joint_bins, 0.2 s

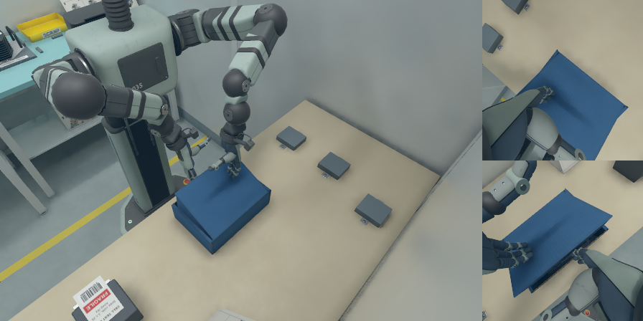R joints 118 10 53 135 39 25 109, 362 24 948, 18 83 -53, 29 -56 -77, 81, tips 12 -31 88, 16 110 90, 3 110 91, -11 111 88. L joints 111 21 67 104 54 -16 89, 457 -5 984, 4 -79 -61, 2 -61 79, 81, tips 13 31 89, 17 -110 90, 4 -111 91, -9 -111 88. Torso joints 774. Base. Camera 890 -357 1710, -46 46 -76, 69 72 2

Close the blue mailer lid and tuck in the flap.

125 125 127 130 129 134 131 255 128 128 128 129 128 128 128 128 128 128 128 128 120 129 131 131 130 137 128 255 128 128 128 128 128 128 128 128 128 128 128 128 128 128 128 128
